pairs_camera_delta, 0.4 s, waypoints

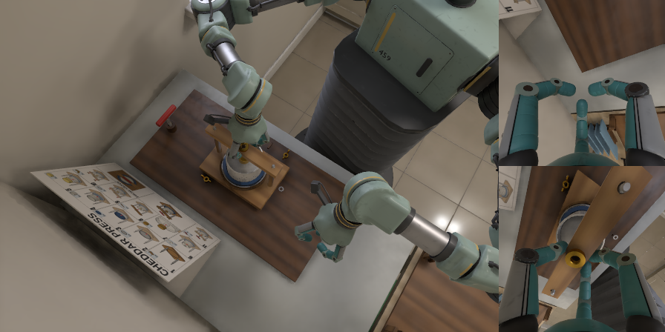R -10 -55 924, -4 39 92, 57 -74 35, 28, tips 0 -32 147, 10 14 141, -10 14 141. L 154 175 820, -26 50 83, 50 -66 56, 22, tips 0 19 132, 16 -9 132, -16 -9 132. Base. Camera 1031, 0 -35 -94

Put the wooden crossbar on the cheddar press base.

R: position x=+0 y=+3 z=+8 rotation rx=+0.6 ry=+0.5 rz=-0.2 grip=-14 thumb thumb_x=+0 thumb_y=+22 thumb_z=-9 index index_x=-5 index_y=-15 index_z=-6 middle middle_x=+4 middle_y=-14 middle_z=-5 | L: position x=-1 y=+0 z=+0 rotation rx=+0.3 ry=+0.1 rz=-0.2 grip=+1 thumb thumb_x=+0 thumb_y=+0 thumb_z=+0 index index_x=+0 index_y=+0 index_z=+0 middle middle_x=+0 middle_y=+0 middle_z=+0 | base forward=+0 left=+0 turn_left=+0.0
